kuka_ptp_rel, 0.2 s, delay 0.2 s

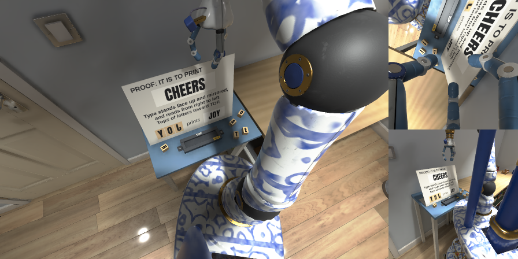R joints -17 11 6 79 3 97 -3, 417 160 1163, -14 1 -99, 89 43 -12, 51, tips 0 -34 147, 29 16 147, -29 17 147. Torso joints 489. Base. Head 7 63. Camera 3 158 1493, 45 5 -89, 11 -99 0

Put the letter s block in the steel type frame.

PTP_REL {A1 -2.40, A2 1.28, A3 -1.46, A4 -1.03, A5 -0.24, A6 -0.23, A7 -2.16}
GRIP(51.6)
